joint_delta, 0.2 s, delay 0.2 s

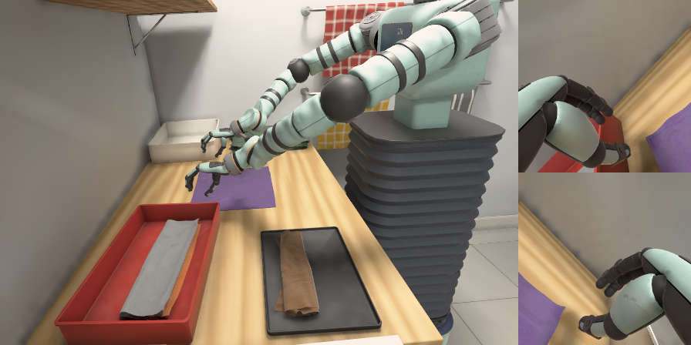R joints 63 32 -85 65 5 -50 118, 662 -142 859, 48 0 -88, 88 2 48, 36, tips 12 15 105, 18 64 106, 3 64 105. L joints 68 33 -95 66 6 -50 128, 662 151 858, 48 0 -88, -88 2 -48, 35, tips 13 -16 104, 18 -64 106, 4 -63 105. Torso joints 312. Base. Camera 498 908 1258, -1 -90 -43, -100 3 -5

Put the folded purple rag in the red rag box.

R545591468667749425413501t500499500i500500500m500500500 L565580453663729459416501t500501500i500500500m500500500 B500500500
